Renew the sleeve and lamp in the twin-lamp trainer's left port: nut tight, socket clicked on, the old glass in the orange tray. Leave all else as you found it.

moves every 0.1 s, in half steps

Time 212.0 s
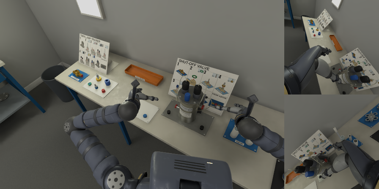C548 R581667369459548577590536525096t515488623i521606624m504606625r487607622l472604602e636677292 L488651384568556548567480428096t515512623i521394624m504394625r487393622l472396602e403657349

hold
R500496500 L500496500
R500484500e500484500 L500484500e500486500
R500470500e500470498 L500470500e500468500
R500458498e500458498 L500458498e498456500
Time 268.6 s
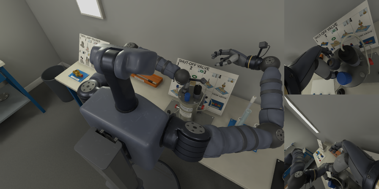C548 R578639423404528506506500600050t515514624i524579626m506580625r490540566l479539560e601655324 L544689423499600500459500409061t516493624i524416626m506416625r490460566l479461559e469628444

L496498497498586500500t500503500e428484535
L498498502500588500500t499497500
L500498502500588500500t499496500
L508496503498568498500t499496500e451492516
L517494507498532498500e483492505
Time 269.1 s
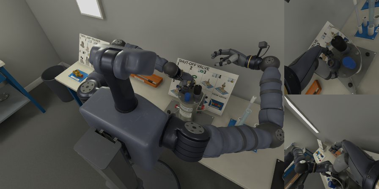C548 R578639423404528506506501600050t515514624i524579626m506580625r490540566l479539560e601655324 L544689423499600500411499455060t515491624i524416626m506416625r490460566l479461559e452625451

L527494506
L535496495t500499500
L537496494
L535498497t502492501
L533498507t501488501
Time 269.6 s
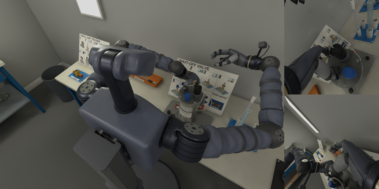C548 R577638422404528506506500600050t515514624i524579626m506580625r490540566l479539560e601655324 L552688422499600500409499458068t518500624i524416626m506416625r490460566l479461559e458625449

L527498521t498485500
L518500529t495484500
L507500535t492485499
L494502538t488489499
L482502536t486495499
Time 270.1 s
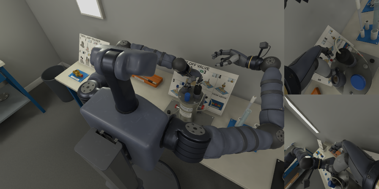C548 R578639422404528506506500600050t515514624i524579626m506580625r490540566l479539560e601655324 L556687428500600500409500458045t520477623i524416626m506416625r490460566l479461559e459626448

L472502522t487503500
L466506509t489509500e476494508
L468506497t493514501
L472504483t498518502
L482502475t503518502
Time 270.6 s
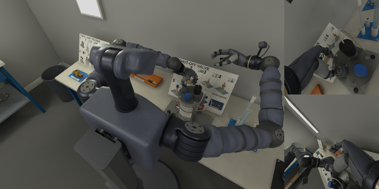C548 R578639423404528506506501600050t515514624i524579626m506580625r490540566l479539560e601655324 L549688429499600500409500458053t503484623i524416626m506416625r490460566l479461559e453624450

L491502468t508515501
L503502468t512510501
L515500470500500500500t515505501
R503500496 L524500477t515498501
L530500489t513493501
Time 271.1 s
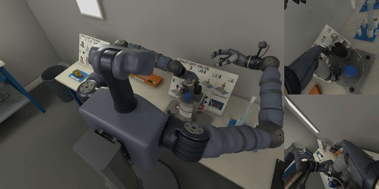C548 R577638422404528506506500600050t515514624i524579626m506580625r490540566l479539560e601655324 L551688423499600500409499459070t517502624i524416626m506416625r490460566l479461559e457625449

L530500503t508490500
R502502502 L524500516t502488500
R499500504 L515500521t498488500
L506500515t496488500
Lt494490501
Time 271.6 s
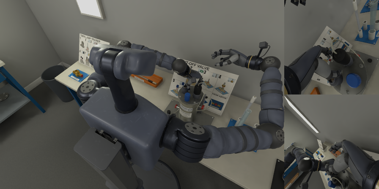C548 R578638422404528506506500600050t515514624i524579626m506580625r490540566l479539560e601655324 L556687424499600500409499458058t526489624i524416626m506416625r490460566l479461559e460626448

Lt492493501
Lt490496501
Lt488499500
L496502512t486501499
L495502521t485503499
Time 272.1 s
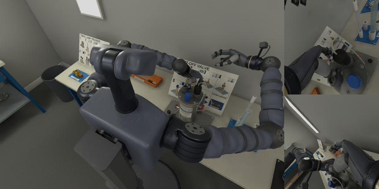C548 R578639422404528506506500600050t515514624i524579626m506580625r490540566l479539560e601655324 L556687425500600500409500458050t522481624i524416626m506416625r490460566l479461559e460626448

L491502531t484506499
L481502531t484510499e478496509
L472504524t486514500e474496510
L466506509t492517500e472496510
L466504497t498518500
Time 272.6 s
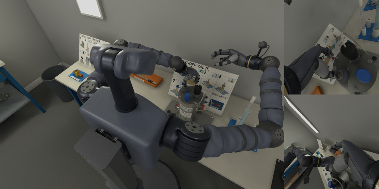C548 R578639423404528506506501600050t515514624i524579626m506580625r490540566l479539560e601655324 L551687431499600500409500458055t503486623i524416626m506416625r490460566l479461559e456624450

L474502484t504515500
L483498477t508509500
L494500473t509504501
L502500474t510500501
L512498478t510496501
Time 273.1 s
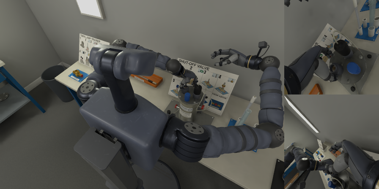C548 R577638423404528506506500600050t515514624i524579626m506580625r490540566l479539560e601655325 L548687425499600500409500458069t509500623i524416626m506416625r490460566l479461559e454625450

L521498483t511494501
L528498490t510491501
L532500501t506488501
L528500515t502487500
L518500525t498485500
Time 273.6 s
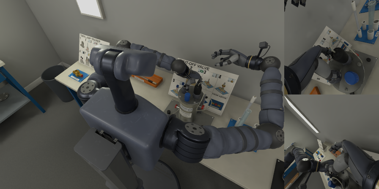C548 R578638422404528506506500600050t515514624i524579626m506580625r490540566l479539560e601655324 L555687424499600500409499458063t524494624i524416626m506416625r490460566l479461559e460625448

L507500532t495487500
L497500534
L486502534t490496500
L476504526t488502500e474494510
L469506515t486508501
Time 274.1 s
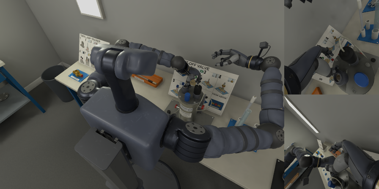C548 R578639423404527506506500600050t515514624i524579626m506580625r490540566l479539560e601655324 L554686430500600500409500458041t522473623i524416626m506416625r490460566l479461559e457624449

L465508505t485514501
L465510490t487520501
L473508478t493526501
L487506468t501526501
L493504468t507519501
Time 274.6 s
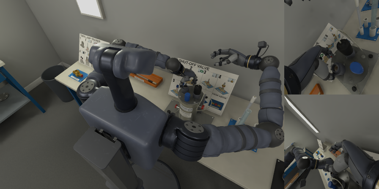C548 R577639423404528506506501600050t515514624i524579626m506580625r490540566l479539560e601655324 L548687427499600500409500458064t502496623i524416626m506416625r490460566l479461559e453624450

L488502474t511510501
R502500498 L480502483t510500501
L477504490t506492501
L478504497500514500500t503489501
L488504498500550502500e470492507
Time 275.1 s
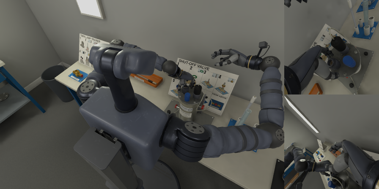C548 R578638423404528506506500600050t515514624i524579626m506580625r490540566l479539560e601655324 L543688423499600500406499467061t515493625i524416626m506416625r490460566l479461559e450625451

L498502500500566500500e475476504
R500500500 L502496502498540498500
hold
hold
L500500498500500500500
Lt500495500i500507500m501507500
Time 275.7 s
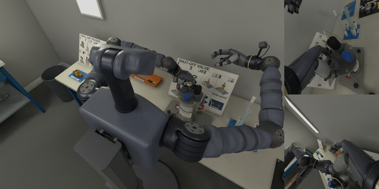C548 R578639423404528506506500600050t515514624i524579626m506580625r490540566l479539560e601655324 L543688423500600500400500492059t515490625i524416626m506416625r490460566l479461559e447622452

L500500500t500490500i500512500m501512500
Lt500490500i500512500m500512500
Lt500490500i500513500m500512500
Lt500489500i500506500m500505500
Lt500499499i499502499m500501499
Lt501491498i499505498m500504498r500500498l500500499
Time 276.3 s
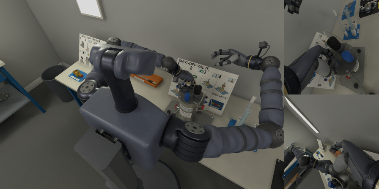C548 R578639423404528506506500600050t515514624i524579626m506580625r490540566l479539560e601655324 L544688423500600500400500492037t515480625i524429626m507429626r490460566l479461559e447622452

Lt502483495i498509497m499509496r500500497l501500497
L498500500500486500500t502479495i499512498m499511497
L498500498500452500500t502479495i498513498m499512497r500500497e514514498
L498500498500420500500i499513497r500500497l501500497
L498500498500402500500i498513497
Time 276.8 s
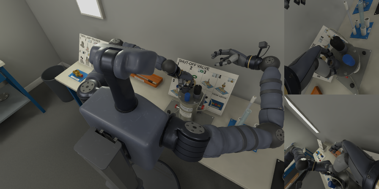C548 R578639423404528506506501600050t515514624i524579626m506580625r490540566l479539560e601655324 L543688423500600500408500460034t515479624i524429626m505429625r490460562l479461556e450624451

L498500500502394500500r500500497e579504472
L498500498502390500500r500500497l500500498
L498500498502388500500e592512456
L498500498500390502500e587512449
L498500498500396502500r500499498l500499499e579498448
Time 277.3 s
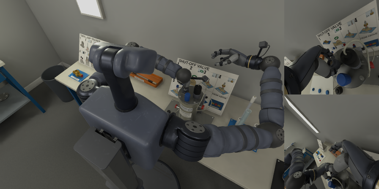C548 R578638423404528506506500600050t515514624i524579626m506580625r490540566l479539560e601655324 L543688423501600500486500401034t515479624i524430626m505430625r490460559l479461553e473627441

L499496496500432502500
L499494496502474502500
L496492497500494500500t501479495m501511496r499499499l500499499
L498490498
L500492498
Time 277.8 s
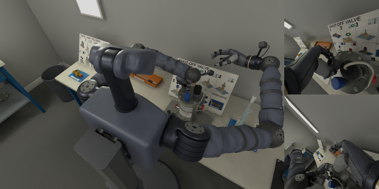C548 R578639423404528506506501600050t515514624i524579626m506580625r490540566l479539560e601655324 L543686423500600500517500401034t515479624i524430626m506430625r490459557l478459552e479626437

Lr500498499l500499499
hold
hold
hold
hold
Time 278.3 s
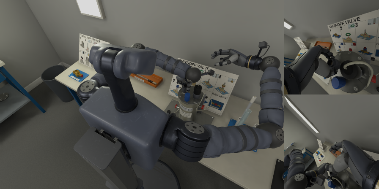C548 R578639423404528506506500600050t515514624i524579626m506580625r490540566l479539560e601655324 L543686423500600500517500401034t515479624i524430626m506430625r490457556l478458551e479626437

L498500498
hold
hold
Re502510502 L498470498500510500500e492466501
L498440498500520500500e484426499
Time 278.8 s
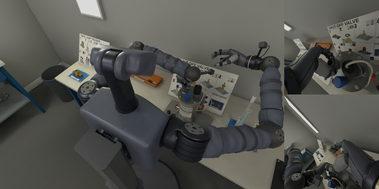C548 R578639423404528506506500600050t515514624i524579626m506580625r490540566l479539560e601655324 L543682423500600500512500401034t515479624i524430626m506430625r490457556l478458551e478623437

L490426496500528500500e473416502
L481434493500532500500e462434510
L466468486500536502500
L454500483500536502500
L450514482498536500500
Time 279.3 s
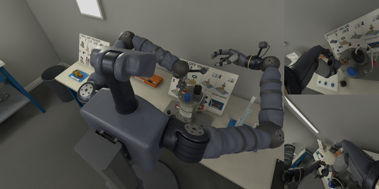C548 R578638423404528506506500600050t515514624i524579626m506580625r490540566l479539560e601656325 L535672419500600501480500402034t515479624i524430626m506430625r490457556l478458551e468609441

L449516480498536500500
L447514477500536500500
L447514475500536500500
L449518476500536500500
L453528476500536502500
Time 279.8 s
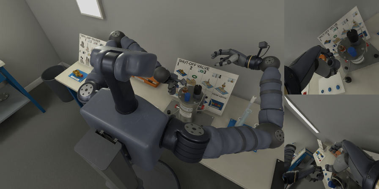C548 R578638423404528506506500600050t515514624i524579626m506580625r490540566l479539560e601656325 L521677413500600501448501415034t515479624i524430626m506430625r490457556l478458551e454611447

L464550472500536502500
L475574466498532500500
L491590466498524500500
L505598468500518500500
L513600468500514500500
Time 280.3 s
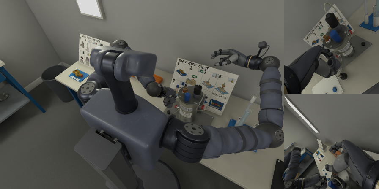C548 R578639423404528506506500600050t515514624i524579626m506580625r490540566l479539560e601656325 L518700404500600500428500430034t515479624i524430626m506430625r490457556l478458551e454625450

Re500500500 L513600468500514500500e541570486
L513602470500512500500
L510602473500512500500t500479495e513600484
L507602479500510500500e490616484
L504602486500506498500e477614480
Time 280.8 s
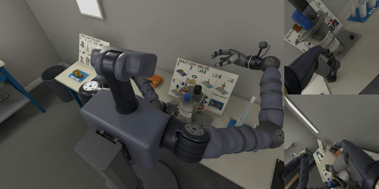C548 R578639423404528506506500600050t515514624i524579626m506580625r490540566l479539560e601656325 L521728397499600500421499439034t514479624i524430626m506430625r490457556l478458551e460650446

L501598494
L498588498
L500568500e484552483
L500550500e478548484
L500536502e482536487
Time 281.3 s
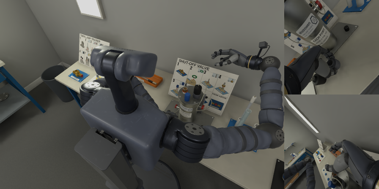C548 R578639423404528506506500600050t515514624i524579626m506580625r490540566l479539560e601656325 L521748396500600500421500439034t514479624i524430626m506430625r490457556l478458551e455668440

L498530502e491522491
L500516500
L500504500
hold
hold
Lt502484497i499509498m500508498
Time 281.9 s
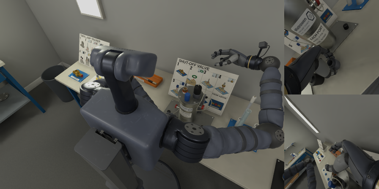C548 R578639423404528506506500600050t515514624i524579626m506580625r490540566l479539560e601656325 L521750396500600500421500439034t514480624i524431626m506430625r490457556l478458551e454671439

Lt501495499i500503499m500503499
Lt500501500i500499500m500499500
Lt500502500i500498500m500498500
Lt500503500i499496500m500496500
Lt500503500i500496500m500496500
L500500500t500506500i500492500m500493500r500502504l500502504
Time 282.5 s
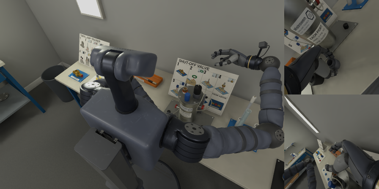C548 R578639423404528506506500600050t515514624i524579626m506580625r490540566l479539560e601656325 L521751396500600500421500439043t514484624i524426626m506426625r490457556l478458551e454671439

Lt501503500i500494500r500501504l500501503
Lt501501500r500502507l501502506
hold
Lr500500504l500500503
Lr500500502l500500502
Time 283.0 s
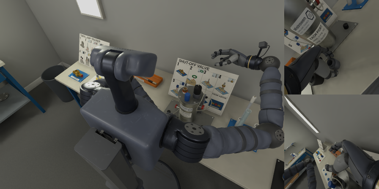C548 R578639423404528506506500600050t515514624i524579626m506580625r490540566l479539560e601656325 L521751396500600500421500439050t515486624i524421626m506421625r490459564l478460557e454671439

L500494500r500500502l500500502
L500470500
L500440500
L500416502r500500501e504454523
L497402504l501500501e504442527
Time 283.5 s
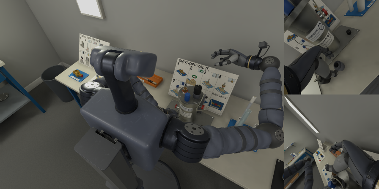C548 R578639423404528506506500600050t515514624i524579626m506580625r490540566l479539560e601656325 L521736396500600500421500439050t515486624i524421626m506421625r490459566l478461559e454666442

L494398511500504500500e493436529
L489398519500506502500e481434531
L486398526500506502500e471430532
L485400530500508500500e465422529
L485400532500508500500e457422526
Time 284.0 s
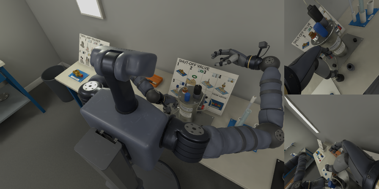C548 R578639423404528506506500600050t515514624i524579626m506580625r490540566l479539560e601656325 L518708403500600500417500444050t515486624i524421626m506421625r490459566l479461560e448647450

L485400532500508500500e452420521
L487400532500508500500
L497402534500508500500
L520412538500510502500
L550426540500510502500
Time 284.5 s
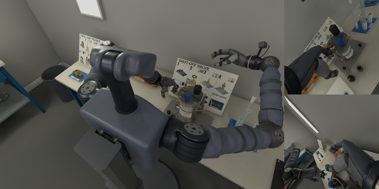C548 R577638423404528506506500600050t515514624i524579626m506580625r490540566l479539560e601656325 L519682412500600501413500451050t515486624i524421626m506421625r490459566l479461560e436627454

L577448540498510500500e523466494
L591470539498510500500e540478492
L594490535500508500500
L584506530502506498500
L554532519500504498500
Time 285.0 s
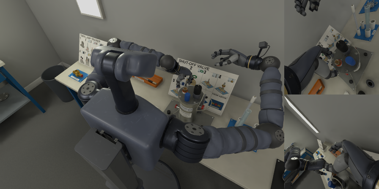C548 R578639423404528506506500600050t515514624i524579626m506580625r490540566l479539560e601656325 L542678422499600500409499458050t515486624i524421626m506421625r490459566l479461560e447623452

L523554508
L504556503
L498544502
L498524500
L500510498
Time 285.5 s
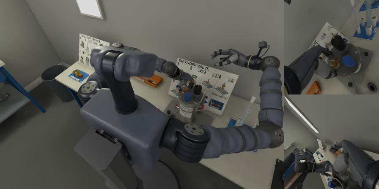C548 R578639423404528506506500600050t515514624i524579626m506580625r490540566l479539560e601656325 L543689423500600500409500458050t515486624i524421626m506421625r490459566l479461560e450630451

hold
hold
Le500488500
Le502464498
Le509442493
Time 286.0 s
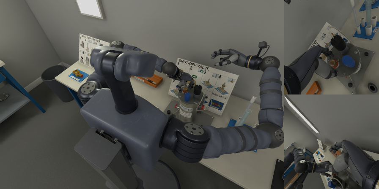C548 R578639423404528506506501600050t515514624i524579626m506580625r490540566l479539560e601656325 L543689423500600500409500458050t515486624i524421626m506421625r490459566l479461560e450627451

Le512434490
Le512430486
Le515434482
Le513442482
hold
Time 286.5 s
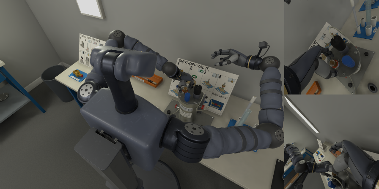C548 R578639423404528506506500600050t515514624i524579626m506580625r490540566l479539560e601656325 L543689423500600500409500458050t515486624i524421626m506421625r490459566l479461560e454610447

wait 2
Lt500498500i500502500m500502500
Lt500495500i500505500m500505500
Lt500495500i500505500
Lt500495500i500505500m500505500
Lt500496500i500506500m500505500
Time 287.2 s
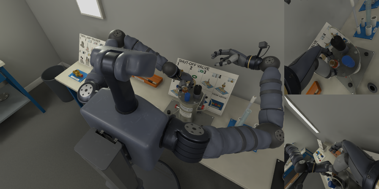C548 R578639423404528506506500600050t515514624i524579626m506580625r490540566l479539560e601656325 L543689422500600500409500458040t515481624i524426626m506426625r490459566l479461560e454609447

Lt500496500i500506500m500505500
Lt500496500i500506500m500505500
Lt500496500i500506500m500505500
Lt500496500i500506500m500505500
Lt500496500i500506500m500505500
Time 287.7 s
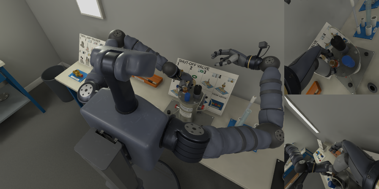C548 R578639423404528506506500600050t515514624i524579626m506580625r490540566l479539560e601656325 L543689422500600500409500458026t515476624i524435626m506434625r490459566l479461560e454609447

Lt500495500i500506500m500505500
Lt500495500i500501500m500505500
Lt500495500m500499500
Lt500498499i499504499m500502499
Lt500493498i499508498m500505498r500500499l500500499
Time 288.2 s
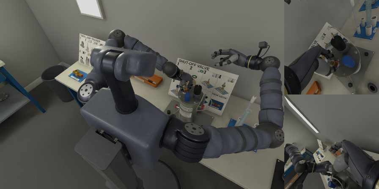C548 R578639423404528506506500600050t515514624i524579626m506580625r490540566l479539560e601656325 L543689422500600500409500458020t515471625i524437626m506436626r490459566l479461560e454609447

Lt501488496i498511497m499509497r500500497l500500497
Lt501485496i498511497m499509497
Lt501486496i498509497r500500497
L498498500t501490497i499507498m500505498r500500497l501500498
L498486500t501489497l501499498
